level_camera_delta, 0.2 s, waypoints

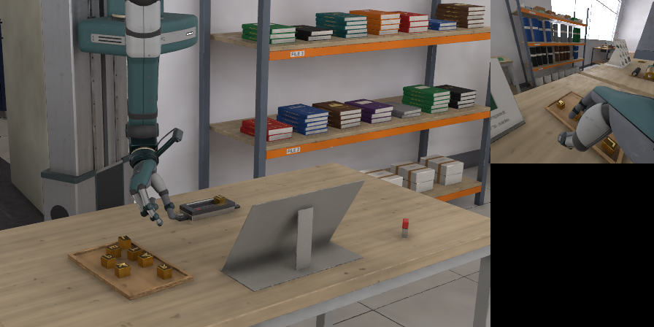R -161 591 1563, 55 77 -33, -49 -3 -87, 19, tips 15 24 124, 15 70 126, 6 44 74. Base. Camera 676, 1 29 96, 100 -2 0

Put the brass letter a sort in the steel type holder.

R477515450496514491499t500499500i500500500m500500500 B500500500
